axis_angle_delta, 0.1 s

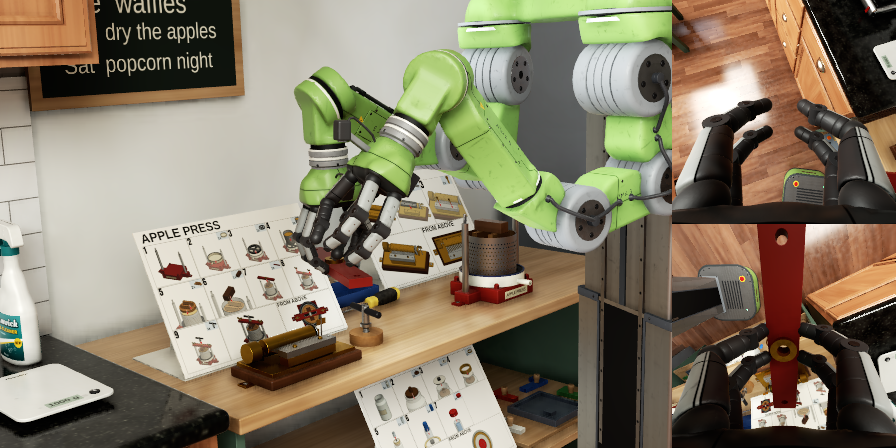R 499 48 275, -2 1 -100, 100 1 -2, 29, tips 18 -23 145, 18 22 145, -18 22 145, -18 -23 145. L 575 283 354, 62 7 -78, 9 -100 -2, 27, tips 18 22 146, 18 -21 146, -18 -21 146, -18 21 147. Base. Camera 925 1339 592, -31 -93 -19, -95 32 -4

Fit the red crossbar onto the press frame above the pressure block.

right position: -0.1 0.0 0.3; rotation: -0.70 -0.70 0.13 0.2; gripper: 1.4; thumb: 0.0 3.0 -1.5; index: 0.0 -4.4 -2.7; middle: 0.0 -4.2 -2.6; ring: 0.0 4.4 -2.5
left position: -0.2 0.0 0.1; rotation: -0.02 -0.96 -0.29 0.1; gripper: 2.6; thumb: 0.0 0.0 0.0; index: 0.0 0.0 0.0; middle: 0.0 0.0 0.0; ring: 0.0 0.0 0.0
base: -5.1 1.1 -6.7
